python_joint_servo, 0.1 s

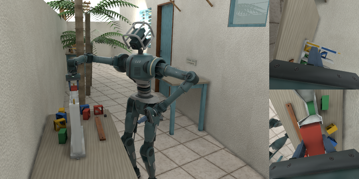R joints 102 32 -101 69 -79 90 -24, 569 -218 393, -1 -1 -100, 87 -50 -1, 48. L joints 26 88 -82 120 -70 -37 49, 402 346 230, 91 -24 -34, 32 -10 94, 0. Torso joints 491. Base. Camera 1431 1316 865, -68 -68 -27, -70 71 0
right.servo_j([1.788, 0.560, -1.771, 1.211, -1.372, 1.576, -0.421])
right.gripper.move(0.048)
left.servo_j([0.448, 1.538, -1.434, 2.096, -1.221, -0.653, 0.862])
left.gripper.move(0.000)
torso.move(0.491)
base.move(0.000, 0.000, 0.000)

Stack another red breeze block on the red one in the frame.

right.servo_j([1.754, 0.567, -1.778, 1.228, -1.390, 1.539, -0.412])
right.gripper.move(0.038)
left.servo_j([0.448, 1.539, -1.435, 2.096, -1.223, -0.655, 0.864])
